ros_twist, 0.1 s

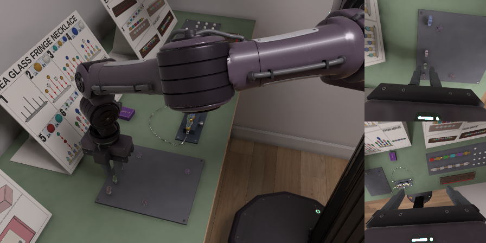R 539 -165 361, 0 0 -100, 0 -100 0, 110. L 552 318 51, 0 0 -100, -100 -10 0, 21. Camera 206 757 724, 25 -68 -68, -94 -35 1

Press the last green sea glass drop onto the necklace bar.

right_twist: {linear: {x: 0.000, y: 0.000, z: 0.000}, angular: {x: 0.00, y: 0.00, z: 0.00}}
right_gripper: {position: 0.110}
left_twist: {linear: {x: -0.006, y: -0.001, z: -0.092}, angular: {x: 0.02, y: -0.07, z: -0.53}}
left_gripper: {position: 0.021}
